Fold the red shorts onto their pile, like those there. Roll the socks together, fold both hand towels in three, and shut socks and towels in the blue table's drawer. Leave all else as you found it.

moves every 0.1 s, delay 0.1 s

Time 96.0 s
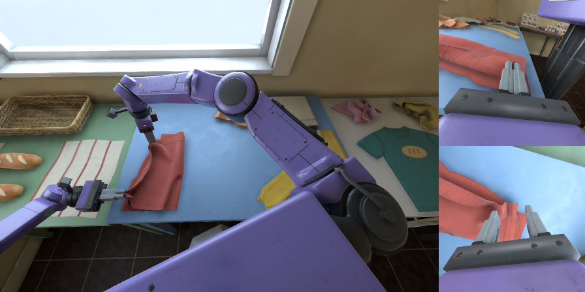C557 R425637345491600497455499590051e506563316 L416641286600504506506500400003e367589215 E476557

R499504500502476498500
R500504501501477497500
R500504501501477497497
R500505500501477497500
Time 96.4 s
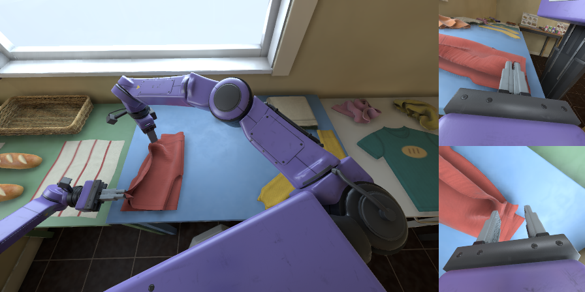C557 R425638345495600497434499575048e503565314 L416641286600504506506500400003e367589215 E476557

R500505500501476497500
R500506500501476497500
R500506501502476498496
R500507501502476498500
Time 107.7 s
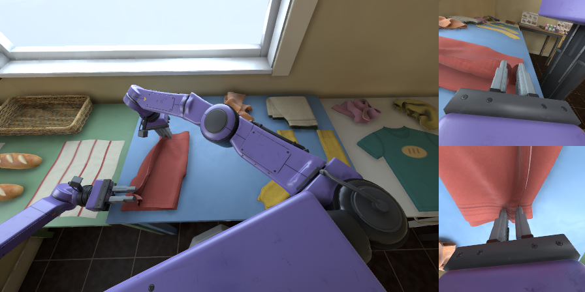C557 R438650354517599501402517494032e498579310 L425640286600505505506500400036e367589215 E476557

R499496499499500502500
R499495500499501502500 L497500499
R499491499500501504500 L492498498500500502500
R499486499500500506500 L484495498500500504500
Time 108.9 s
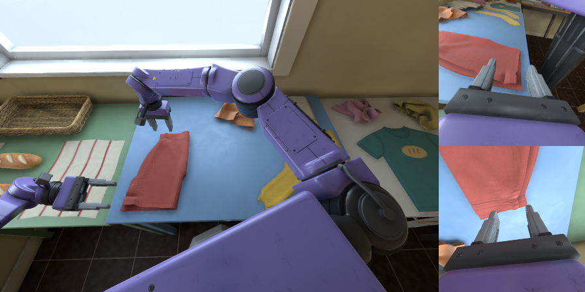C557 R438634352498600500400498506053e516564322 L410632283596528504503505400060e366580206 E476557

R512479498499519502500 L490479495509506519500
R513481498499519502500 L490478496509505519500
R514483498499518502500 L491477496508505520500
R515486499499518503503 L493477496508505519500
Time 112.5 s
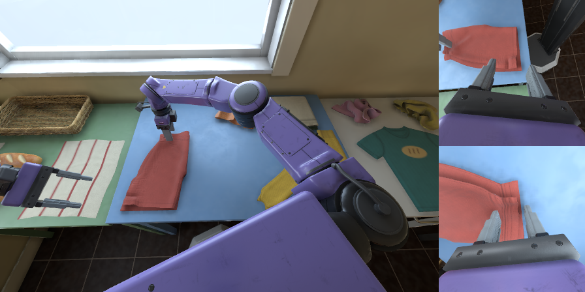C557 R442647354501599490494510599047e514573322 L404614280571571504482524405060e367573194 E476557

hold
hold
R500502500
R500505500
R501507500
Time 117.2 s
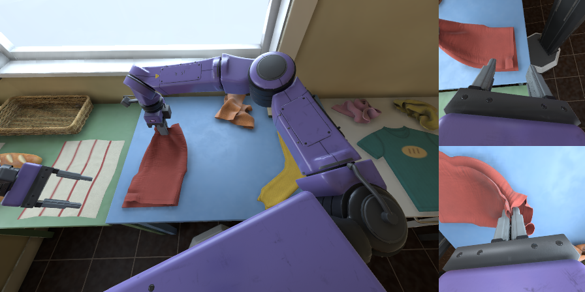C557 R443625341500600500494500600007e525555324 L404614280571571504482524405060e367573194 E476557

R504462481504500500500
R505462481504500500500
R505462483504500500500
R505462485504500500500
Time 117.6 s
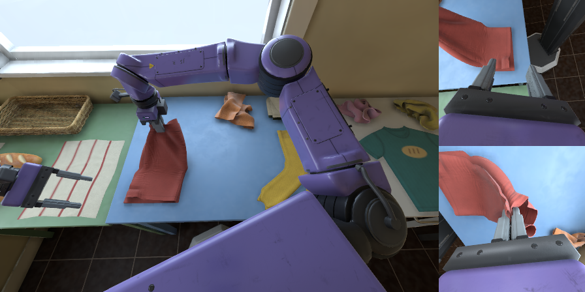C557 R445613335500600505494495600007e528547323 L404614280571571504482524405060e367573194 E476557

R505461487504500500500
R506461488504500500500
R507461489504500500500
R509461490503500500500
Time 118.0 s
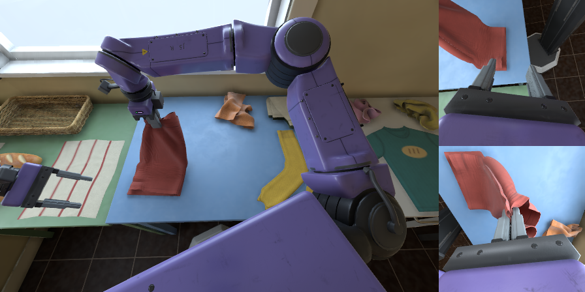C557 R446600331499600509494491599007e531540320 L404614280571571504482524405060e367573194 E476557

R510460491503500500500
R511460492503500500500
R512460492503500500500
R513460493503500500500
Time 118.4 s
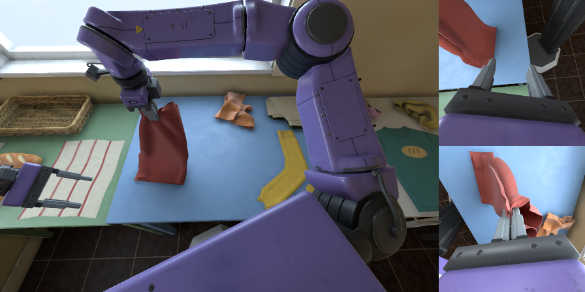C557 R449588328499599513494487599007e534533317 L404614280571571504482524405060e367573193 E476557

R514460494503500500500
R514462495503500500500
R513465496
R511471497502500500500
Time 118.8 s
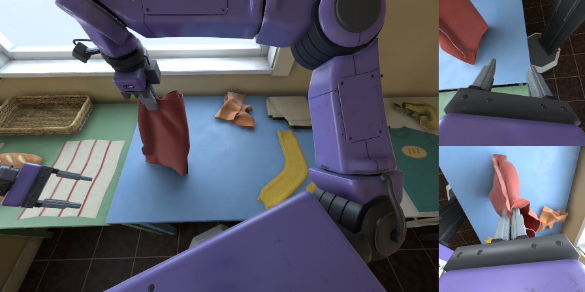C557 R454575326499599516494484599007e538527314 L404614280571571504482524405060e367573194 E476557

R509478498
R506486499
R503493499
hold
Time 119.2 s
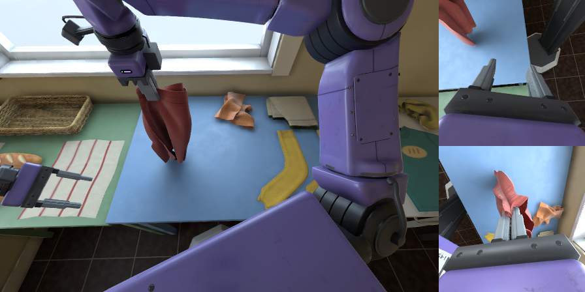C557 R456569326499599517494483598007e540525312 L404614280571571504482524405060e367573194 E476557

hold
hold
hold
R500500500501500500500
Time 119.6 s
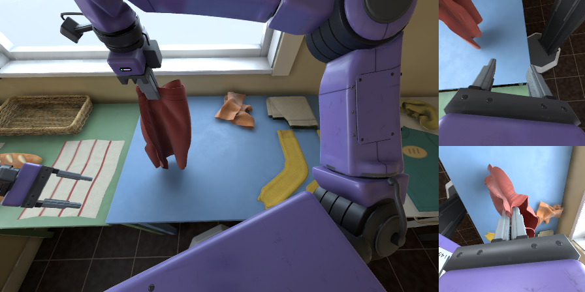C557 R456568325499599517494483598007e540525312 L404614280571571504482524405060e367573194 E476557

hold
hold
hold
hold
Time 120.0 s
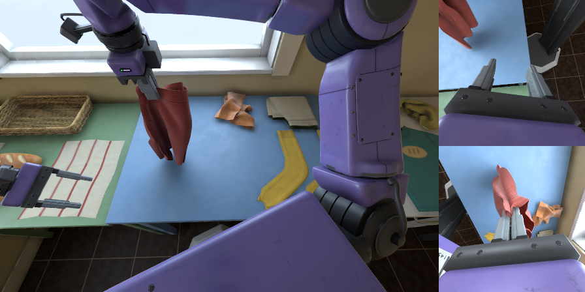C557 R456568326499598518494482598007e540524312 L404614280571571504482524405060e367573193 E476557

hold
R501499500
hold
hold
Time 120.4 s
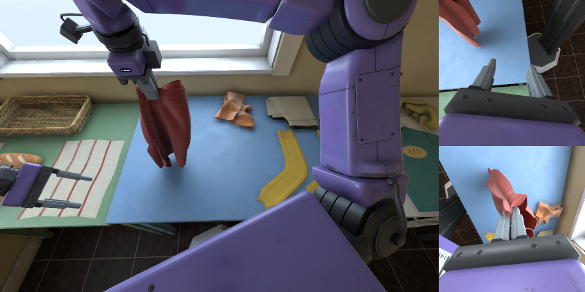C557 R456568326499598518494482598007e540524312 L404614280571571504482524405060e367573193 E476557

hold
hold
hold
hold
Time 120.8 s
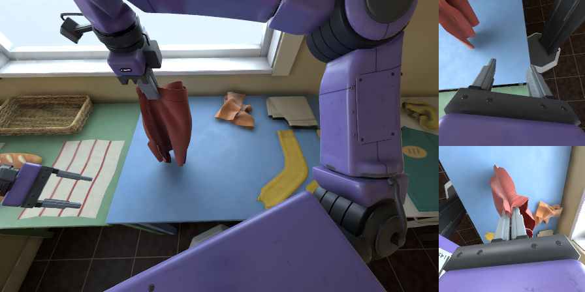C557 R456568326499598518494482598007e540524312 L404614280571571504482524405060e367573194 E476557

hold
hold
hold
hold
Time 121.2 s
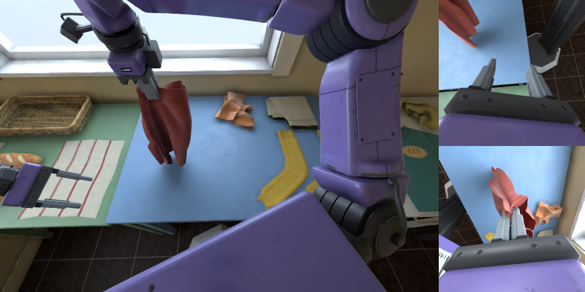C557 R456568326499598518494482598007e540524312 L404614280571571504482524405060e367573194 E476557

hold
hold
hold
hold
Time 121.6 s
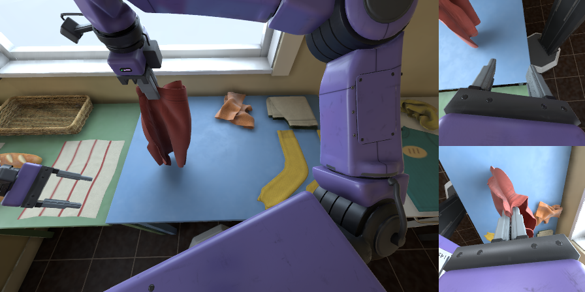C557 R456568326499598518494482598007e540524312 L404614280571571504482524405060e367573194 E476557

hold
hold
hold
hold
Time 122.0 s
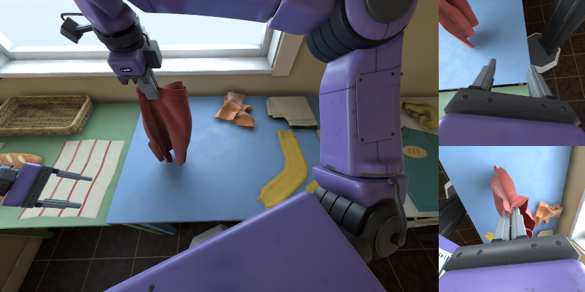C557 R456568326499598518494482598007e540524312 L404614280571571504482524405060e367573193 E476557

hold
hold
hold
hold
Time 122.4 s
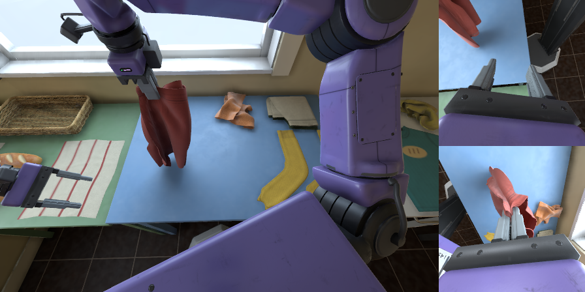C557 R456568326499598518494482598007e540524312 L404614280571571504482524405060e367573194 E476557

hold
hold
hold
hold
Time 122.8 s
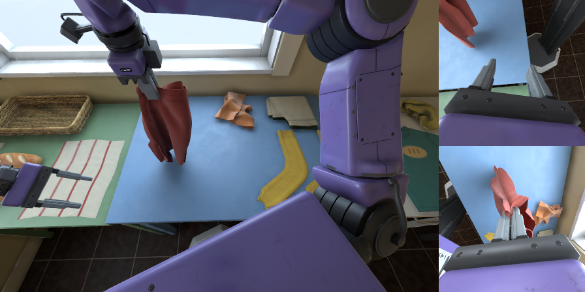C557 R456568326499598518494482598007e540524312 L404614280571571504482524405060e367573193 E476557

hold
hold
hold
R505500492
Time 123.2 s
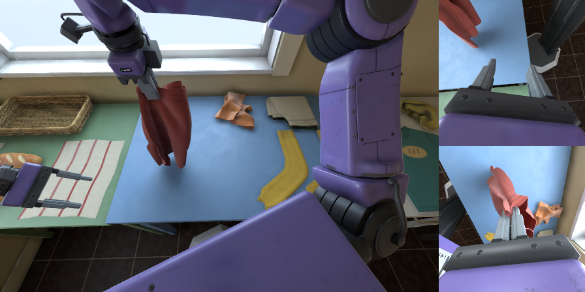C557 R456568326499598518494482598007e540524312 L404614280571571504482524405060e367573194 E476557

R510500483499500500500
R518501473498500500500
R523502466497500499500
R527504465496500499500
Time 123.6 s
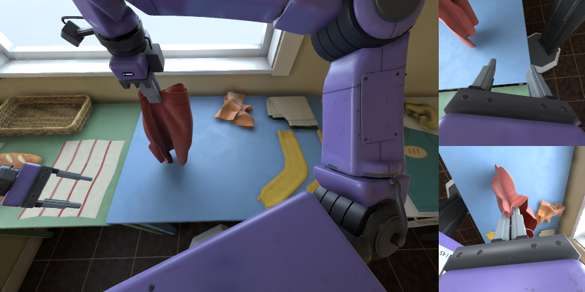C557 R459569322499599517494483598007e543524312 L404614280571571504482524405060e367573193 E476557

R527507467495500499500
R523509475495500500500
R519512484496500500500
R513520497500500500500
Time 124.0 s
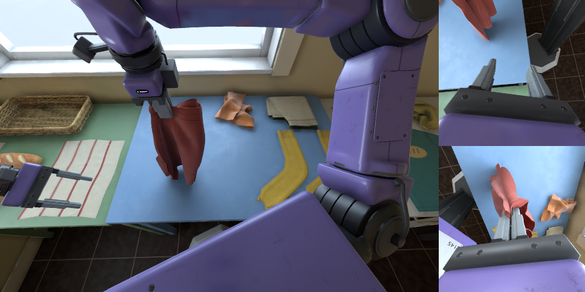C557 R468571311499599512494488599007e552525313 L404614280571571504482524405060e367573194 E476557

R509527508504500500500
R505532518508500500500
R502533524509500500500
R500532528509500500500
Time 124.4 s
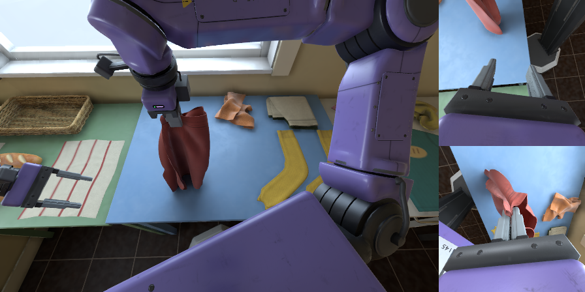C557 R470578312499599515494485599007e554527315 L404614280571571504482524405060e367573194 E476557

R499531530509500500500
R499529531509500501500
R499528533509500501500
R499527534509500501500
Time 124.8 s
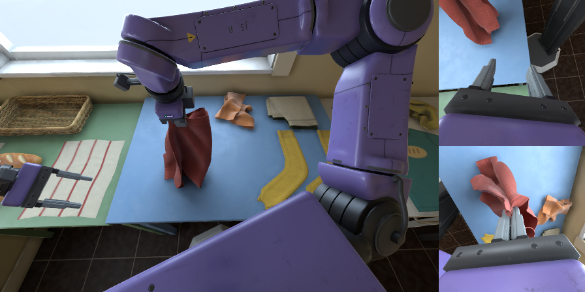C557 R470589322499597525494475597007e554531318 L404614280571571504482524405060e367573193 E476557

R499526536509500500500
R498525536509500500500
R498524537509500500500
R498524536509500501500
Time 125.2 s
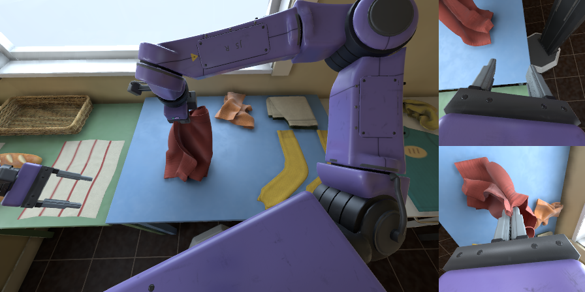C557 R470598334499594534495466594007e553534320 L404614280571571504482524405060e367573193 E476557

R499525536509500501500
R499525536510500501500
R498524535510500501500
R498524535509500501500
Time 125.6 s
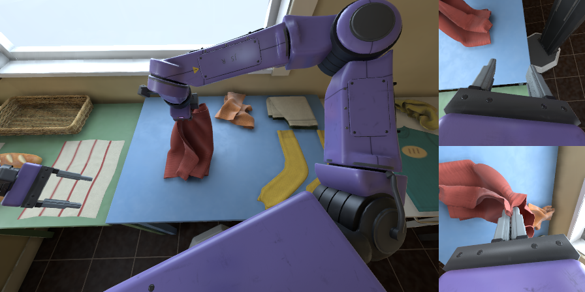C557 R469606345498590543495457590007e552538322 L404614280571571504482524405060e367573193 E476557

R498524535509500501500
R498524535509499500500
R499524536509499500500
R498523536509500500500
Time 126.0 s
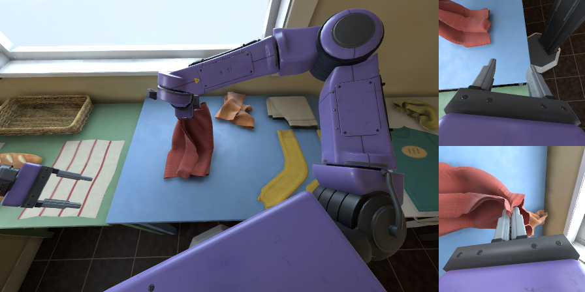C557 R468614357497586551495449586007e549542324 L404614280571571504482524405060e367573193 E476557

R499523536509500501500
R498522536509500501500
R498522535509500501500
R498521534509500501500
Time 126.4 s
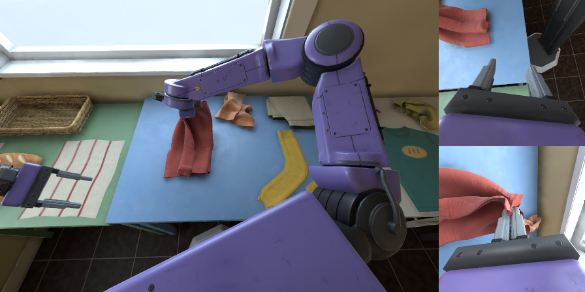C557 R468620367497581558495442581007e547545326 L404614280571571504482524405060e367573193 E476557

R499519531508500501500
R499515526507500500500
R499511520505499500500
hold
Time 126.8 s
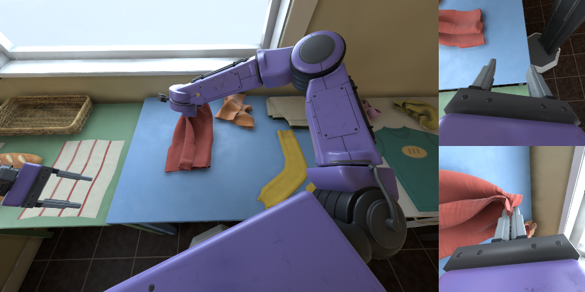C557 R467627377497576565496435576007e544550327 L404614280571571504482524405060e367573193 E476557

R500503506
hold
R501500500501500500500
hold
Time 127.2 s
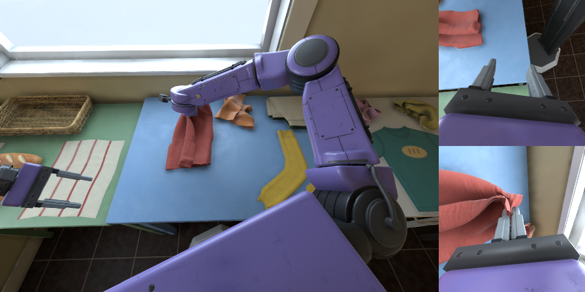C557 R467628380496574567495433574007e544552328 L404614280571571504482524405060e367573194 E476557

hold
hold
R500500501500500500500 L506500503499500501500
R500501502498500500500 L512500507499499502500
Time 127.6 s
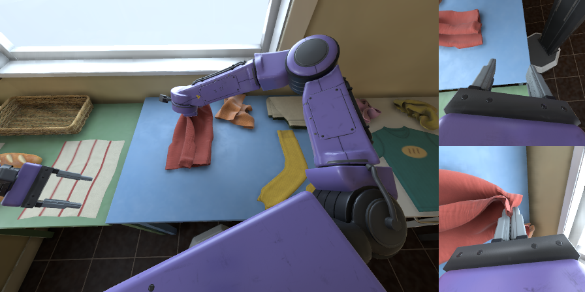C557 R467628380496574567495433574007e544552328 L404614280571571504482524405060e367573194 E476557

R499502503497500500500 L520501513498498504500
R500503503496500500500 L527502518498497506503
R500504504495500500500 L533503523497496507500
R499504504494500500500 L537504525496495508500
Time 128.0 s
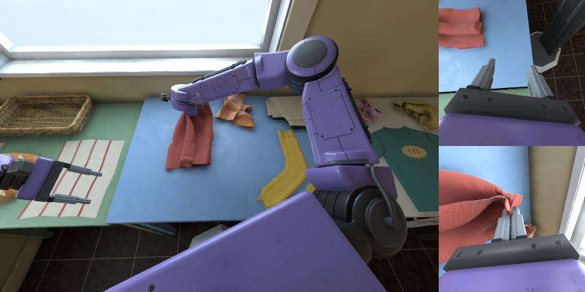C557 R467629381497576564495435576007e544552328 L410615284567574504482521404063e366572197 E476557

R499504504493500500500 L539506527496494508500
R499504504493500500500 L540507527496494508500
R499504504493500500500 L540508527497494508500
R499504504493500500500 L540508527496495508504e503498544
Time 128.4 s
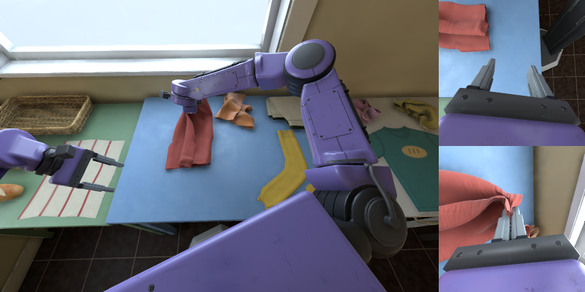C557 R467631382497582558495442581007e543554329 L424617294559580504487515402063e365569211 E476557

R499504505493500500500 L539509528496495508500e506498547
R499504504493500500500 L539510528496495508500
R500505505493500500500 L538511528497494508500
R500504504493500500500 L538511527497494508500
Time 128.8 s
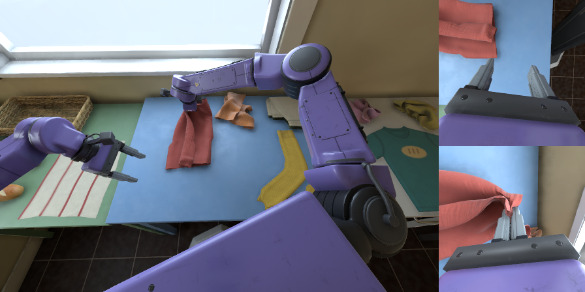C557 R466632383497585552495448585007e543556329 L434620301553585503491510401067e367569223 E476557

R500503504493500500500 L537511528497494508500
R499503504493500499500 L537511528496495508503
R499504504493500499500 L537512529497495508500
R499505504493500499500 L538513530497496508500
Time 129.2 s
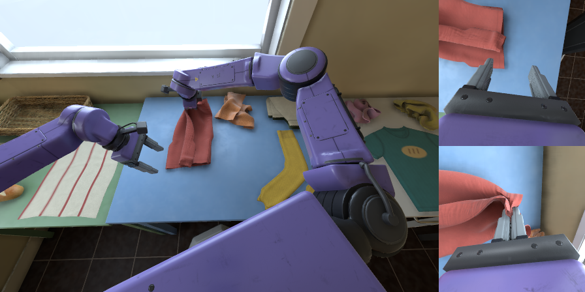C557 R466633385497589545495455589007e542558329 L446623310545589503496505400070e372567239 E476557

R499504504493500500500 L539513532498496509500
R499504504493500500500 L540514534499496509500
R499504504493500500500 L540516535499496509500
R499504504493500500500 L540518535500497508500
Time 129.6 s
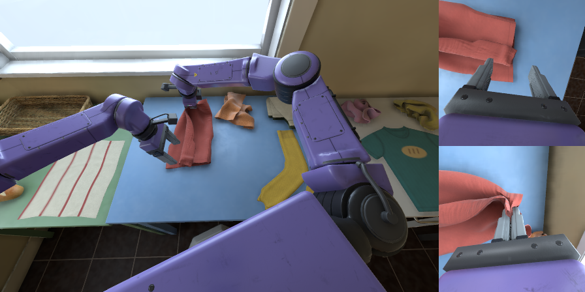C557 R466635386498592538495462592007e540560329 L459628320536593502500502400070e383566255 E476557

R499503504493500500500 L537520532499497508500
R499504504493500500500 L534522529499497508500
R499503504493500500500 L529524523499497509500
R500503504493500499500 L524527517499497509500
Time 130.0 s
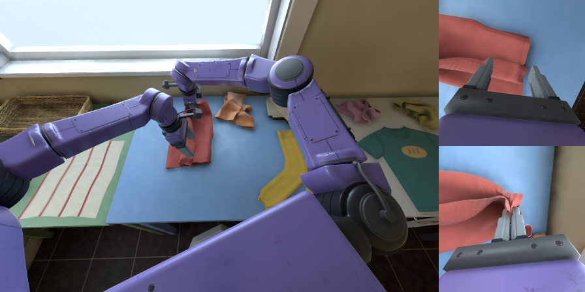C557 R465636388498595530495470595007e536563329 L471635331526597501504500400070e401567270 E476557

R499503504494500499500 L517530510500498507500
R499503503494500499500 L512532505500498506500
R499502503495500500500 L506531502
R499502502496500500500 L503526501501500503500
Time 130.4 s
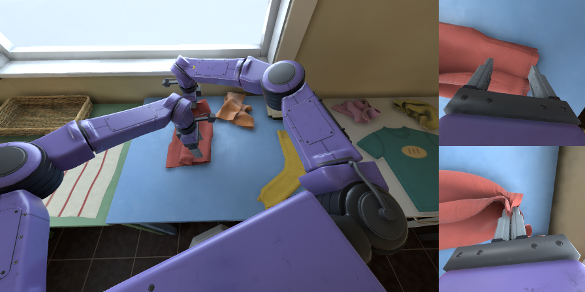C557 R465637389499597524494476597007e533565329 L476644334519598501506500400070e408569274 E476557

L498518500
L495509499
L489503499
L484501498
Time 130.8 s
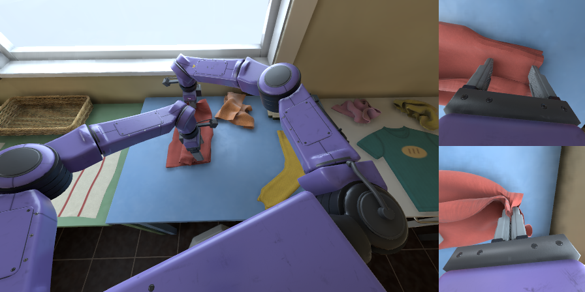C557 R465638389499598521494479598007e532566329 L475649334517598501505500400070e409572275 E476557

L479501499
L477501499
L476501499499500500497
L475501499
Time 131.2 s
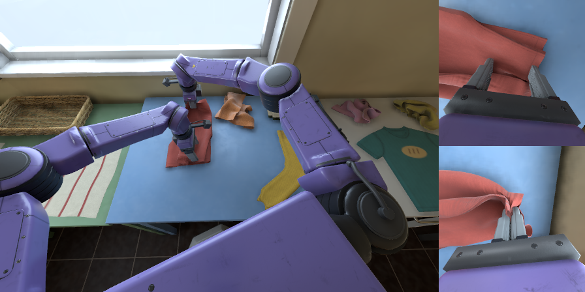C557 R465638389499598521494479598007e532566329 L469650334517598501505500400067e405572273 E476557

L475501498
L475501498
L475501498
L475501498
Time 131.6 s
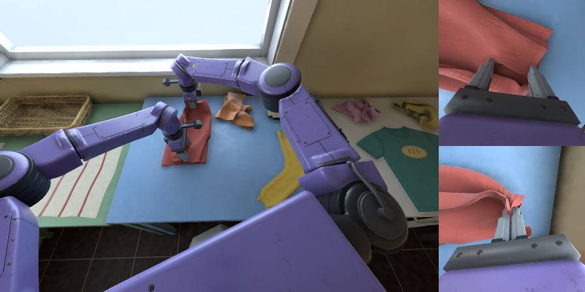C557 R465638389499598521494479598007e532566329 L461650333518598501505500400067e400571271 E476557

L475501499500500500503
L475501499
L475501498
L474501498500500501497
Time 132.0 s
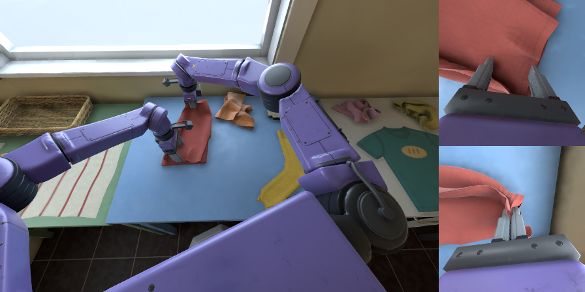C557 R465638389499598521494479598007e532566329 L454650333518598501506500400070e397571268 E476557

L474500498
L474500499
L475500499500500500500
L475501498
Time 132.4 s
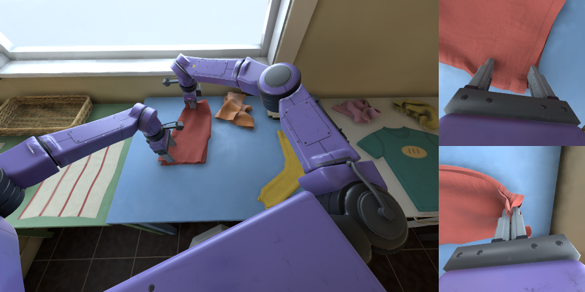C557 R465638389499598521494479598007e532566329 L446650332517599501505500400067e393571265 E476557

L476501498
L477500498
L479498498500500499503
L480495498500499497500
